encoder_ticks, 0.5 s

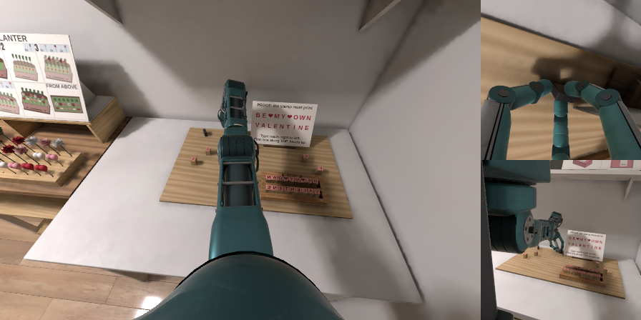R joints -8 71 31 16 -85 106, 719 57 35, 14 -37 -92, -22 -91 34, 17, tips 0 -21 152, 12 7 154, -13 7 154. Torso joints 477. Base. Camera 107 7 588, 64 6 -76, 9 -100 0
1962,2851,2405,2226,1082,3253,17,0,-21,152,12,7,154,-13,7,154,477,0,0,2048

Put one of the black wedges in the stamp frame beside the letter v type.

1962,2854,2402,2226,1083,3252,1,0,-21,152,6,4,151,-6,3,151,526,0,0,2048
